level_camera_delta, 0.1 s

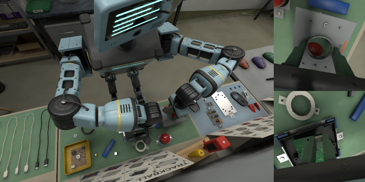R 10 674 172, -30 95 -10, -91 -32 -27, 15. L 211 659 268, -3 100 1, -28 -2 96, 57. Base. Camera 727, 2 85 52, 100 -3 0

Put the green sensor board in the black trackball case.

R493501499505501485485 L500500500500500500488 B500500500
